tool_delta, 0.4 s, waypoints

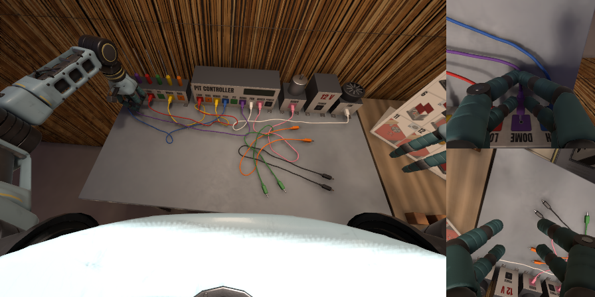R 421 329 145, 0 100 0, -95 0 -30, 40, tips 18 -28 131, 19 28 131, -19 28 131, -19 -29 131. L -346 502 451, 0 100 1, -99 -1 10, 0, tips 18 3 129, 19 -5 133, -19 -10 130, -19 11 130. Base. Head 0 63. Camera 543, 0 89 45, 100 0 0

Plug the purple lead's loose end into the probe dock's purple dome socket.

R500500500500500500501i500500500m500500500r500499500 L490500500500500499500t500466471i500551440m500546452r500453452 B500500500
